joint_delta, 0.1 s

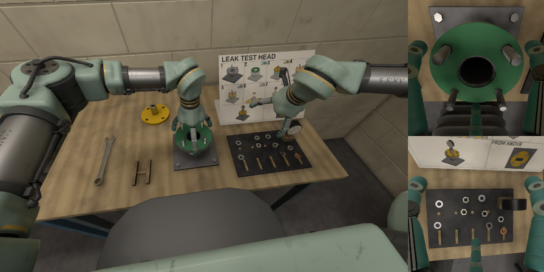R joints 108 64 -109 131 -143 94 -18, 476 -320 997, 47 -11 -88, -46 -88 -14, 142, tips 0 -82 147, 71 41 147, -71 41 147. L joints 93 9 -99 91 -117 97 -8, 479 -25 924, 0 0 -100, 50 -87 0, 142, tips 0 82 147, 71 -41 147, -71 -41 147. Torso joints 364. Base. Head -8 52. Camera 101 -13 1392, 61 -9 -79, -14 -99 0

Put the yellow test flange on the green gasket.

R500500500501500500500500t500500500i500500500 L535507514505521522493500t500500500i500500500m501501500 B500500500
